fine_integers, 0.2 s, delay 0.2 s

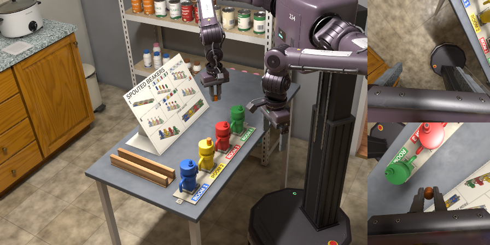R 377 -142 199, 0 0 -100, 100 1 0, 18. L 342 312 298, 0 0 -100, 0 -100 0, 110. Base. Camera 898 1327 1183, -20 -79 -58, -95 30 -8
37703,-14180,19916,22067,22334,-69,1796,34168,31182,29790,-31414,-3,43,11000,0,0,0

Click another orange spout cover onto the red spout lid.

38116,-3259,20823,20300,23970,-62,860,34167,31252,29828,-31420,-2,29,11000,-3,-3,-1
